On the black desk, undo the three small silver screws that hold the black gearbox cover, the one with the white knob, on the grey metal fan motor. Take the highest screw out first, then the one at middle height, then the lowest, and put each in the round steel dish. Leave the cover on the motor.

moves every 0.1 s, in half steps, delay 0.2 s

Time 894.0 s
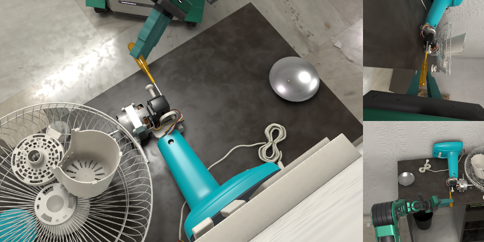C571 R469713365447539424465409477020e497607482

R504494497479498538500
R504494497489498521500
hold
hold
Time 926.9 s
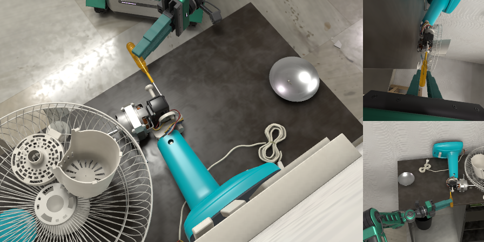C571 R468713365439505421498400495020e525638486

R501496504
R499496508501498494500
R497498510511500479500
R497500508523500463500e442402496
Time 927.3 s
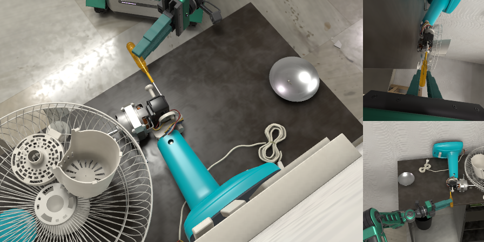C571 R468713365439505421498400495020e525639486

R497498506531502448500e411370498
R501500506536502438500e382364492
R501500504542502429500
R503500504545502421500
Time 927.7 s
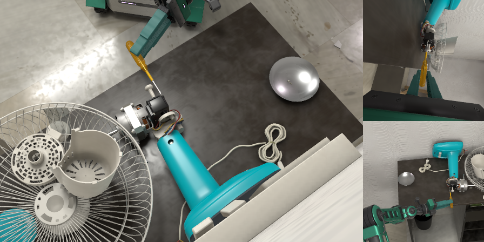C571 R468713367445535424469407480020e508611488

R504498503545500421500
R504496503542500425500
R504496503542500429500
R503496504537500434500
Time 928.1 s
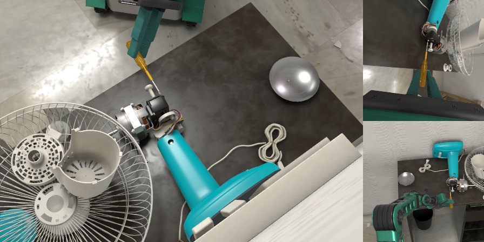C571 R468714367470574440432439459020e483592488

R499496504537500434500
R501498504537500434500
R499500504534500438500
R499500504534500440500
